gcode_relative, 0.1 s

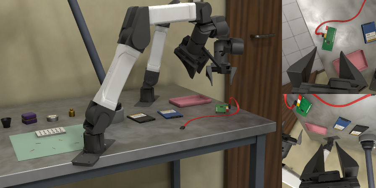R 314 68 174, -39 53 -76, -49 -81 -32, 39. L 388 260 98, 6 -47 -88, -99 -15 1, 72. Camera 544 -1372 457, -28 93 -24, 96 28 -4

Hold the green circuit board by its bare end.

T2 G91 G1 X-0.1 Y0.5 Z0.9 A0.0 B0.0 C0.0 S72.0
